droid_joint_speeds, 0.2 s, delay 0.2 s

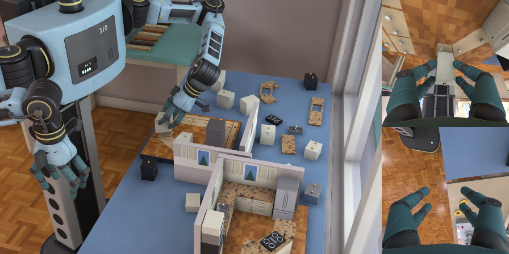R joints 87 96 -75 133 98 -98 28, 327 -351 227, 0 0 -100, 99 16 0, 56, tips 19 -36 131, 19 36 131, -19 36 131, -19 -36 131. L joints 72 62 -97 125 -74 77 -4, 251 147 82, -50 -28 -82, 48 -88 0, 26, tips 19 21 129, 19 -21 130, -19 -27 131, -19 28 131. Torso joints 703. Base. Camera 950 -786 894, -44 68 -59, 84 54 0

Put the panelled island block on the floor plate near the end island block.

[0.00, 0.00, 0.00, 0.00, 0.00, 0.00, 0.00, 0.50, 0.000, 0.000, 0.000, 0.000, 0.000, 0.000, 0.000, 0.000, 0.000, 0.000, 0.000, 0.000, -0.05, -0.04, -0.02, -0.06, -0.04, -0.04, -0.03, 0.91, 0.000, 0.000, 0.000, 0.000, 0.000, 0.000, 0.000, 0.000, 0.000, 0.000, 0.000, 0.000, 0.000, 0.000, 0.000, 0.00]
